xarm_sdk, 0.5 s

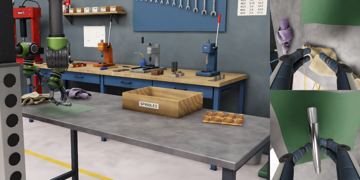R 265 6 57, 21 -1 -98, 98 -2 21, 17, tips 0 -16 144, 12 18 146, -12 18 146. L 303 244 123, 48 -1 -87, -87 0 -48, 23, tips 0 20 146, 12 -19 147, -12 -20 146. Base. Camera -978 -1477 458, 78 60 -17, 61 -80 0
right.set_servo_cartesian([264.5, 6.4, 56.9, 168.0, 0.1, 89.1])
right.set_gripper_position(117)
right.move_thumb(0.0, -16.2, 144.3)
right.move_index(11.5, 18.3, 145.9)
right.move_middle(-11.5, 18.3, 146.2)
left.set_servo_cartesian([303.1, 243.6, 122.9, -151.0, -0.3, -90.2])
left.set_gripper_position(154)
left.move_thumb(0.0, 20.4, 145.6)
left.move_index(11.5, -19.5, 146.7)
left.move_middle(-11.5, -19.6, 146.4)
base.move(0.0, 0.0, 0.0)

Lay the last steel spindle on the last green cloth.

right.set_servo_cartesian([265.2, 3.7, 58.3, 168.1, -0.1, 89.1])
right.set_gripper_position(19)
right.move_thumb(0.0, 10.0, 131.1)
right.move_index(11.5, -6.4, 134.1)
right.move_middle(-11.5, -6.5, 135.3)
left.set_servo_cartesian([303.9, 240.6, 123.3, -151.0, -0.2, -90.3])
left.set_gripper_position(157)
left.move_thumb(0.0, 20.3, 145.7)
left.move_index(11.5, -19.5, 146.9)
left.move_middle(-11.5, -19.3, 147.2)
base.move(-7.6, 17.6, 0.0)
